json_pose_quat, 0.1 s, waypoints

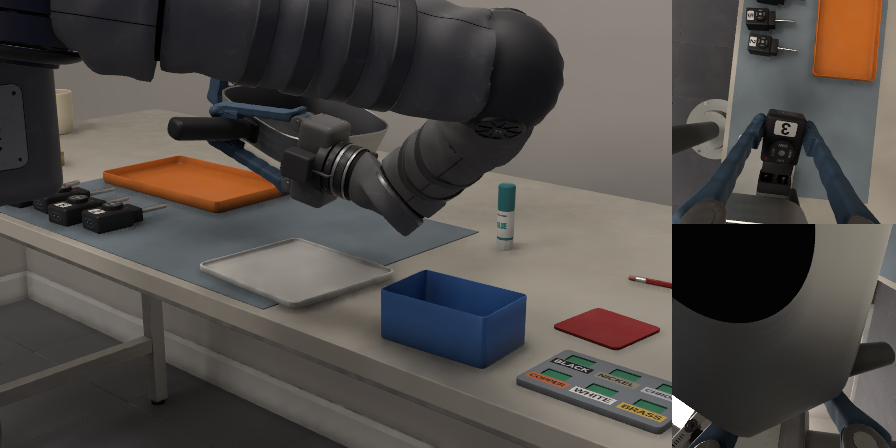R 412 57 221, -32 92 22, -5 21 -98, 17. L 555 231 223, -6 36 -93, 100 4 -4, 49. Camera -271 -943 449, 63 73 -28, 76 -65 -1
{"right": {"position": [0.412, 0.057, 0.221], "rotation": [0.770, -0.617, -0.110, 0.121], "gripper": 0.017}, "left": {"position": [0.555, 0.231, 0.223], "rotation": [0.147, -0.684, -0.706, -0.111], "gripper": 0.049}}

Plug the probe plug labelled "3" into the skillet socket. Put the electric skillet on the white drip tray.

{"right": {"position": [0.408, 0.064, 0.226], "rotation": [0.769, -0.603, -0.157, 0.144], "gripper": 0.000}, "left": {"position": [0.554, 0.217, 0.221], "rotation": [0.145, -0.685, -0.706, -0.107], "gripper": 0.039}}
